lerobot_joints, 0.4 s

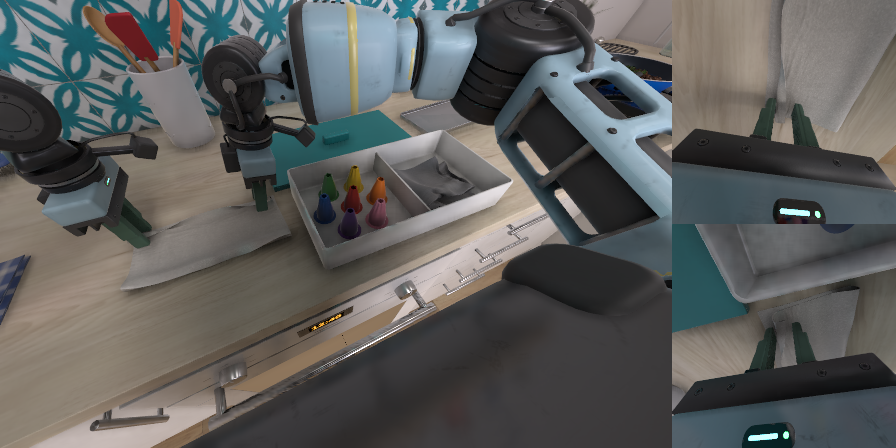R joints 136 17 -101 85 -71 77 -24, 543 -21 927, 0 16 -99, -100 1 0, 24. L joints 125 36 -84 94 93 -98 -32, 545 182 927, 0 1 -100, -100 1 0, 24. Torso joints 342. Base. Head -24 52. Camera 204 -31 1236, 57 -25 -78, -41 -91 0
{"right_j1.pos": 136.4, "right_j2.pos": 17.1, "right_j3.pos": -100.9, "right_j4.pos": 85.2, "right_j5.pos": -71.5, "right_j6.pos": 76.8, "right_j7.pos": -24.3, "right_grip.pos": 22, "left_j1.pos": 125.0, "left_j2.pos": 36.1, "left_j3.pos": -84.5, "left_j4.pos": 94.3, "left_j5.pos": 93.3, "left_j6.pos": -97.9, "left_j7.pos": -32.0, "left_grip.pos": 22, "t1.pos": 342.4, "forward.pos": 0.0, "left.pos": 0.0, "turn_left.pos": 0.0, "pan.pos": -24.1, "tilt.pos": 51.7}

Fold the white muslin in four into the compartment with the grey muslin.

{"right_j1.pos": 138.9, "right_j2.pos": 17.1, "right_j3.pos": -99.0, "right_j4.pos": 84.3, "right_j5.pos": -69.3, "right_j6.pos": 80.0, "right_j7.pos": -24.7, "right_grip.pos": 22, "left_j1.pos": 128.2, "left_j2.pos": 35.8, "left_j3.pos": -83.3, "left_j4.pos": 93.4, "left_j5.pos": 95.9, "left_j6.pos": -100.6, "left_j7.pos": -32.1, "left_grip.pos": 22, "t1.pos": 341.5, "forward.pos": 0.0, "left.pos": -0.2, "turn_left.pos": 0.0, "pan.pos": -24.0, "tilt.pos": 51.6}
